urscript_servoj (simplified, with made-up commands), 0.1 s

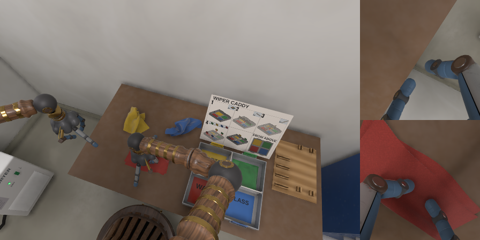R joints 25 57 -116 95 52 -72 -6, 502 20 19, 0 0 -100, 0 100 0, 34, tips 0 -27 179, 143 0 160, 0 27 179, -146 0 157. L joints 82 69 -116 116 59 -78 28, 498 402 147, -1 0 -100, -97 25 1, 30, tips 0 25 179, 146 0 157, 0 -25 179, -144 0 159. Torso joints 590. Base. Camera 257 -259 1090, 45 15 -88, 31 -95 0
right: servoj([0.4350, 0.9876, -2.0194, 1.6560, 0.9087, -1.2508, -0.1008])
right: rq_move(211)
right: set_thumb([0.000, -0.027, 0.179])
right: set_index([0.143, 0.000, 0.160])
right: set_middle([0.000, 0.027, 0.179])
right: set_ring([-0.146, 0.000, 0.157])
left: servoj([1.4256, 1.1994, -2.0217, 2.0187, 1.0285, -1.3649, 0.4807])
left: rq_move(216)
left: set_thumb([0.000, 0.025, 0.179])
left: set_index([0.146, 0.000, 0.157])
left: set_middle([0.000, -0.025, 0.179])
left: set_ring([-0.144, 0.000, 0.159])
set_torso([0.590])
set_base([0.000, 0.000, 0.0000])

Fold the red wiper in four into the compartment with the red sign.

right: servoj([0.4413, 0.9862, -2.0240, 1.6544, 0.9068, -1.2455, -0.1045])
right: rq_move(223)
right: set_thumb([0.000, -0.022, 0.179])
right: set_index([0.146, 0.000, 0.157])
right: set_middle([0.000, 0.022, 0.179])
right: set_ring([-0.146, 0.000, 0.158])
left: set_index([0.146, 0.000, 0.158])
left: set_ring([-0.147, 0.000, 0.157])
